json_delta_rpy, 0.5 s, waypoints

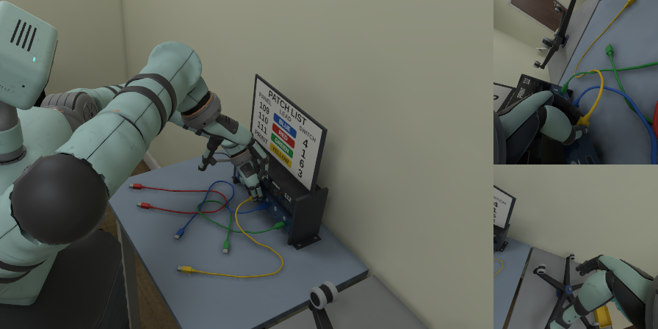R 404 -3 1309, 0 0 -100, 100 0 0, 81, tips 13 -10 103, 18 89 104, 3 90 105. L 465 471 841, 23 15 -96, -57 82 -1, 9, tips 14 -30 104, 19 -51 105, 5 -51 104. Base. Camera 420 -664 1824, 1 80 -61, 100 4 8

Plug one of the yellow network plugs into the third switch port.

{"right": {"position": {"x": 1.1, "y": 3.0, "z": -0.2}, "rotation": {"roll": -0.1, "pitch": 0.0, "yaw": 0.0}}, "left": {"position": {"x": -2.3, "y": -0.9, "z": 6.4}, "rotation": {"roll": 0.2, "pitch": -0.1, "yaw": 0.3}, "grip": 0.19, "thumb": {"thumb_x": 0.2, "thumb_y": 4.1, "thumb_z": 0.4}, "index": {"index_x": -0.6, "index_y": -2.7, "index_z": 0.2}, "middle": {"middle_x": -2.1, "middle_y": -2.7, "middle_z": 0.2}}}
